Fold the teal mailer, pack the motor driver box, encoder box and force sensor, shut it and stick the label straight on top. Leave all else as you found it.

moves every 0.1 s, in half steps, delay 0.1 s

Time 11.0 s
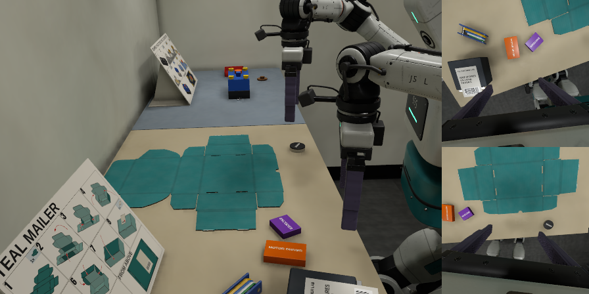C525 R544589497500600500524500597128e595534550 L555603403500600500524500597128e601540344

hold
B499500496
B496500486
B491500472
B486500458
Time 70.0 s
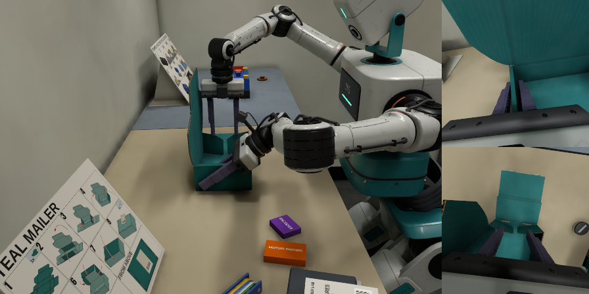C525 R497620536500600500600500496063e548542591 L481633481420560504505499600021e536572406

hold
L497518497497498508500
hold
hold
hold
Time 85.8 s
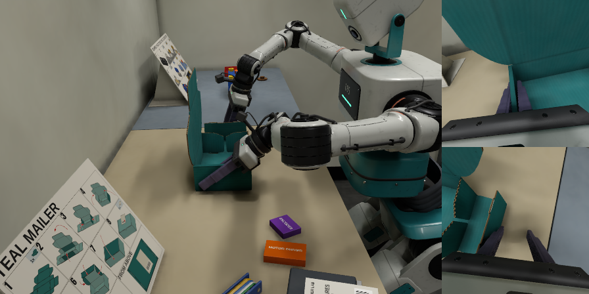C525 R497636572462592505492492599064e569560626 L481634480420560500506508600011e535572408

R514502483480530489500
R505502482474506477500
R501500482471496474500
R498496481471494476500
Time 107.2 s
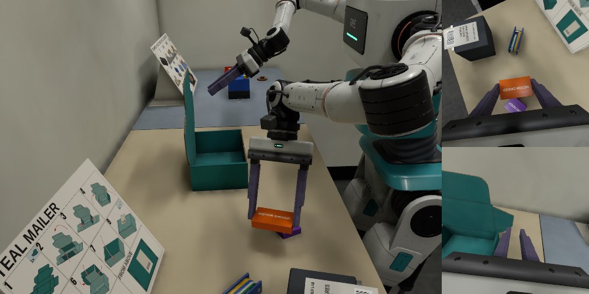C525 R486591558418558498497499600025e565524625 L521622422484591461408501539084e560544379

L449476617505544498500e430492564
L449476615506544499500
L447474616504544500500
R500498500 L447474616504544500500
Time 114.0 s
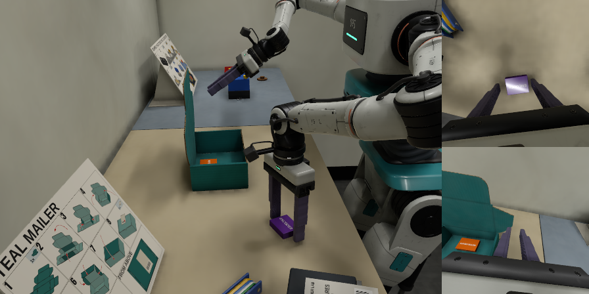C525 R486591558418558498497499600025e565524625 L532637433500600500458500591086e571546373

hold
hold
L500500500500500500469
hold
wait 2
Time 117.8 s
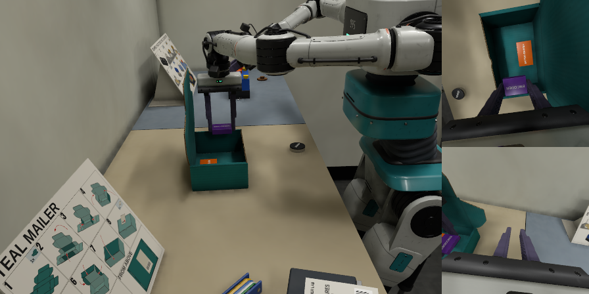C525 R487591583418558498497499600025e592535639 L495614529500600500400500498059e529542462

L501596502
L500590500
L500564500e509528505
L500536500
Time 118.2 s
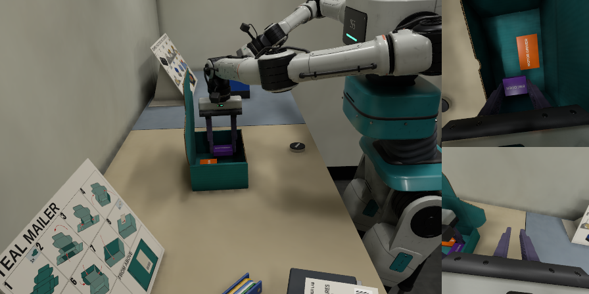C525 R487591583418558498497499600025e592535639 L496634529501600499400501498059e531552464

L500514500
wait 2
R500500500500500500540 L500498500500500500513
R500500500500500500540
R500500500500500500540 L500500500
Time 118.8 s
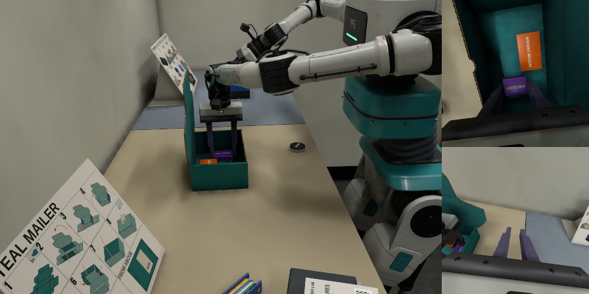C525 R487591583418558498497499600025e592534639 L496637529500600500400500498059e531554465

R500500500500500500540
R500500500500500500540
R500500500500500500519
hold
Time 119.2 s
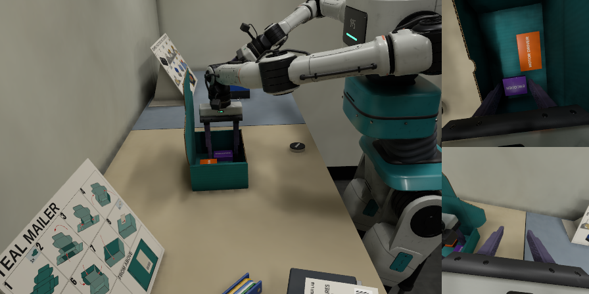C525 R487591583418558498497499600065e592534639 L495637529500600500400500498072e531554465

hold
R506502495498500496500 L500492500
R544520471501500478500 L500458500
R586536446504498459500 L500418500
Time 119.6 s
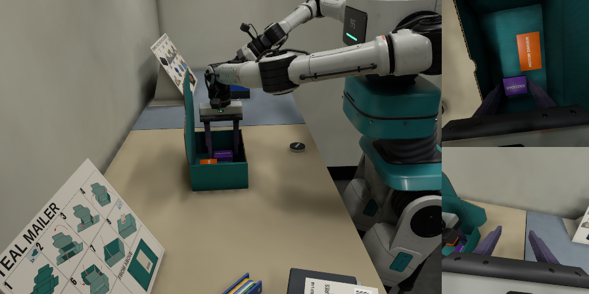C525 R489592582420560498497500600076e592534639 L496635529500600500400500498072e531554465

R604544434505498447500 L500400500
R608548432504498446500 L500402496500506500500e491444484
R609550431503498444500 L509414476500538500500
R610550433503498444500e419462455 L518424452500574500500
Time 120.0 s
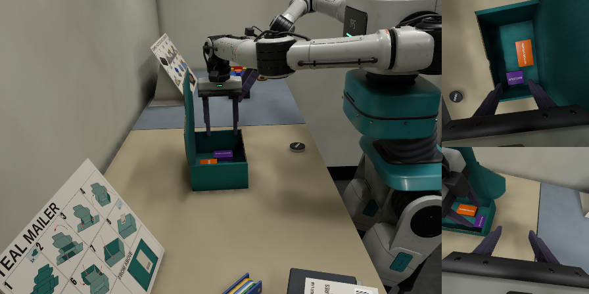C525 R511601568448585499495499600076e582529635 L496614528499600500400499503072e529544461

R609548431503498444500e415466446 L520428443499590498500
R609548431503498444500e414480440 L520430443499594498500
R610548433503498444500e416498435 L523430444499594498500
R607546435501496445500e422512434 L523430444497594499500
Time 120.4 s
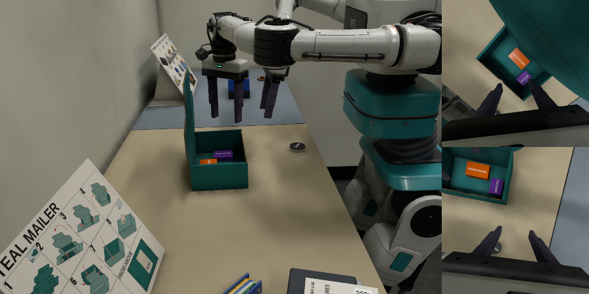C525 R535612553487599501493498600076e564523624 L500598516499600501424499565072e526535447

R597542439501498449500e432522436 L520430443497594499500
R584536447500498456500e445530446 L518432442499594498500
R554522465498498472500 L509436437499594498500
R524510485499500487500 L496442432497594499500
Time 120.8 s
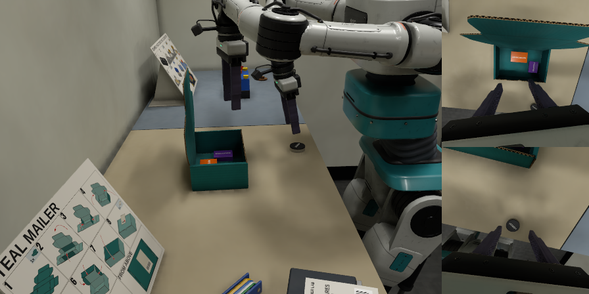C525 R555620541521598502491499600076e549527610 L504583503499600501485499599072e527528434

R507504497 L477458429497594499500
L456474432497594499500e511484462
L439494437497592499500e510482474
L429508444499592498500e506496484
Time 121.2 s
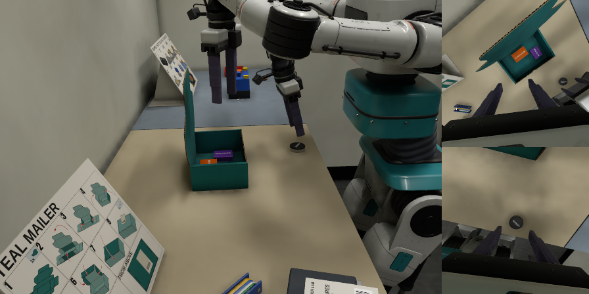C525 R556621540524597502491500600076e547528608 L498575488499600500553500585072e530525423

L424518448500594500500
L423522451499594503500
L428520458499586503500
L438518464498574501500
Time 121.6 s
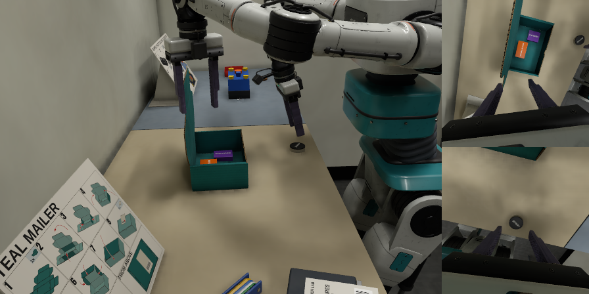C525 R556621540524597502491500600076e547529609 L481578477500600501595499531072e530526422

L460512479499548503500
L483508490499522503500
hold
hold
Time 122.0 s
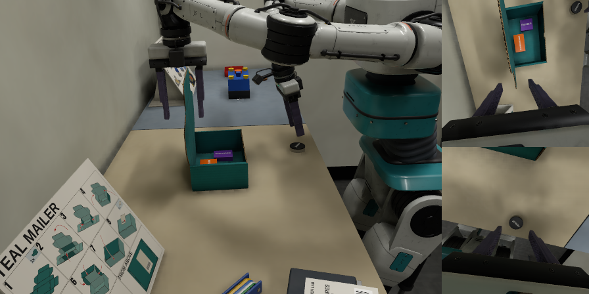C525 R556621540524597502491500600076e547528609 L474581473500600500600500501072e529528424

hold
hold
R502520499
R504542500
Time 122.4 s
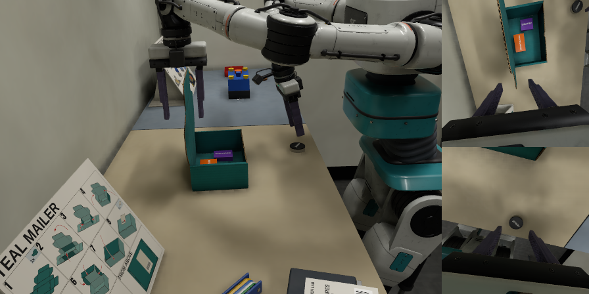C525 R556621540524597502491500600076e547528609 L474581473500600500600500502072e529528424

R504550500
R504548500
R504548498
R502546499
